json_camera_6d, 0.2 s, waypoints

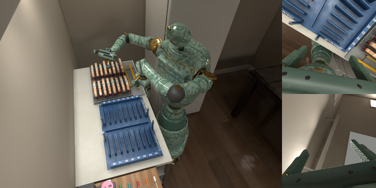R -237 -257 1174, -2 15 -99, 96 27 2, 110. L 12 -24 1245, 0 69 73, -58 -59 56, 110. Base. Camera 1131, 0 -69 -72
{"right": {"position": [-0.237, -0.257, 1.174], "rotation": [-0.271, 0.950, 0.154, 0.962, 0.272, 0.018], "gripper": 0.110}, "left": {"position": [0.012, -0.024, 1.245], "rotation": [-0.815, 0.423, -0.396, -0.579, -0.590, 0.563], "gripper": 0.110}, "base": [0.000, 0.000, 0.000]}

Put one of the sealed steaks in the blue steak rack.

{"right": {"position": [-0.241, -0.244, 1.180], "rotation": [-0.098, 0.916, 0.388, 0.985, 0.144, -0.091], "gripper": 0.110}, "left": {"position": [0.012, -0.024, 1.244], "rotation": [-0.815, 0.422, -0.397, -0.579, -0.590, 0.563], "gripper": 0.110}, "base": [0.000, 0.000, 0.000]}
